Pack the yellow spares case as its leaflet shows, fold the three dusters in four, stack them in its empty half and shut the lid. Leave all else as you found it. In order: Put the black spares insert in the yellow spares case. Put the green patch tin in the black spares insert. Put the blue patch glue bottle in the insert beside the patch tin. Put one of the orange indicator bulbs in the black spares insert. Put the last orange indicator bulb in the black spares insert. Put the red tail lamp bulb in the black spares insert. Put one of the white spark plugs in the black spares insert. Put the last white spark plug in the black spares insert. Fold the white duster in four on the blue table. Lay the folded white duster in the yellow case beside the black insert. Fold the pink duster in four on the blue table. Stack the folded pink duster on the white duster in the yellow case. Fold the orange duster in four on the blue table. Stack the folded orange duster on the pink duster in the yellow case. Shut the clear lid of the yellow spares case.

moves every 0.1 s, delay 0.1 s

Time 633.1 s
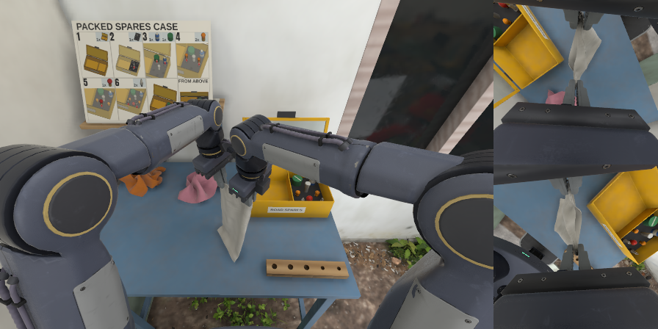C542 R502609340499599512559491580009e553533275 L481609356511599503440509420004e449535281 E500541

R518483507501488499500 L511483499501488499500
R517487508501489499500 L512487500501489499500
R517491509501490499500 L514491501501490500500
R517493510501491499500 L514494501501490500500
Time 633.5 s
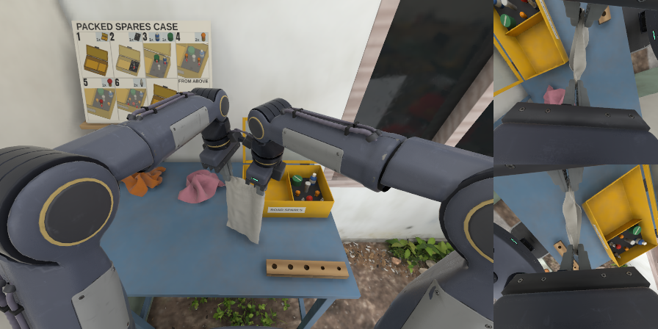C542 R509603344497599513544490589009e557533274 L486603356512599506456511411004e452534280 E500541

R518493510501490500500 L515493500501490499500
R517493509501490500500 L515493500501490499500
R517494509502490499500 L515493500501490500500
R516494510502490499500 L514494501501490500500
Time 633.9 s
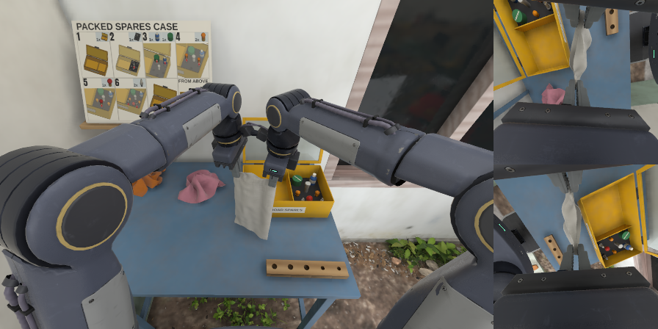C542 R517600349496599513530488595008e560533274 L493600357511599509470512405004e456535279 E500541

R517493510501490500500 L514494501501490500500
R517493510501490500500 L514493500501490500500
R517493510501490499500 L515493500501490499500
R517493509501490499500 L515493500501490499500
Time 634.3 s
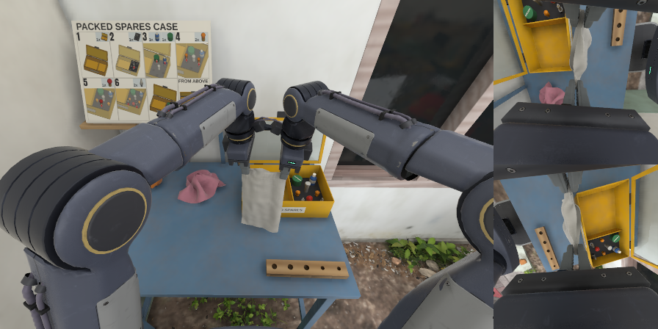C542 R525597354494599514514486598008e562534275 L499597357509599512485514402004e460535279 E500541

R515494509501491500500 L514494500501491500500e515502499
R512495507501493500500 L511495500501493500500
R508496504501495500500 L507497500501495500500
R503498501
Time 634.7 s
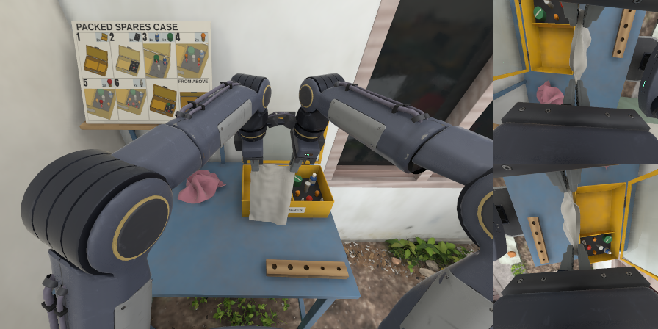C542 R531595358492599515502485599008e564535275 L505595358508599515497515401004e465536279 E500541

hold
L499499499
hold
hold
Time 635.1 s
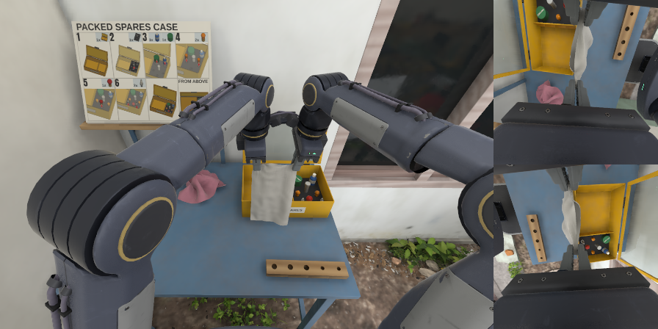C542 R532595358492599515501485599008e564535275 L505595358508599515499515401004e465536279 E500541

hold
R499499499
R498499499 L498499499
hold
